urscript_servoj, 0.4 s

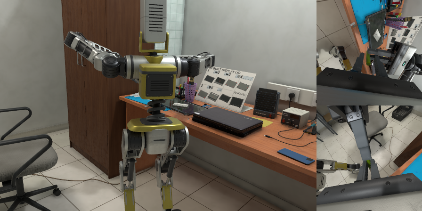R joints 93 45 -94 118 -71 45 -26, 379 -5 947, -1 71 -71, 100 0 -1, 10. L joints -57 137 52 119 -32 28 -147, 380 23 966, 0 -75 -67, 0 -67 75, 30. Torso joints 345. Base. Camera -1358 317 1320, 93 -24 -29, -23 -97 4
servoj([1.6230, 0.7893, -1.6427, 2.0514, -1.2373, 0.7907, -0.4494]) # right
rq_move(232) # right
servoj([-0.9919, 2.3996, 0.9018, 2.0704, -0.5545, 0.4908, -2.5600]) # left
rq_move(185) # left
set_torso([0.345])
set_base([0.000, 0.000, 0.0000])

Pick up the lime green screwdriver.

rq_move(255) # right
servoj([-0.9961, 2.4061, 0.9006, 2.0706, -0.5563, 0.4816, -2.5579]) # left
set_base([0.000, 0.000, -0.0002])
